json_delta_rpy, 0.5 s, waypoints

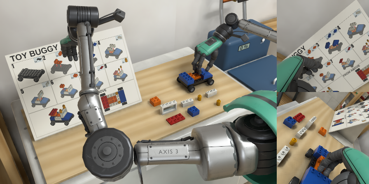R 590 -100 70, 0 14 -99, 0 99 14, 29, tips 15 27 123, 24 71 125, 6 71 125, -10 41 64, -21 39 59. L 541 407 284, 0 0 -100, -100 0 0, 96, tips 15 12 123, 21 -106 124, 4 -106 125, -13 -107 122, -28 -104 102. Base. Camera -209 610 759, 71 -36 -61, -47 -88 -3

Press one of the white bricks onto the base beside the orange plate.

{"right": {"position": {"x": -0.1, "y": -0.3, "z": 27.4}, "rotation": {"roll": 0.1, "pitch": 0.1, "yaw": -0.1}, "grip": 0.38, "thumb": {"thumb_x": -0.1, "thumb_y": -6.3, "thumb_z": 1.5}, "index": {"index_x": 0.0, "index_y": 0.5, "index_z": 0.0}, "middle": {"middle_x": 0.3, "middle_y": 0.6, "middle_z": 0.0}, "ring": {"ring_x": 0.0, "ring_y": 0.0, "ring_z": 1.5}, "little": {"little_x": 0.0, "little_y": 0.0, "little_z": 1.0}}, "left": {"position": {"x": 0.8, "y": -0.1, "z": 0.1}}, "base": {"forward": 0.1, "left": 0.0, "turn_left": 0.0}}
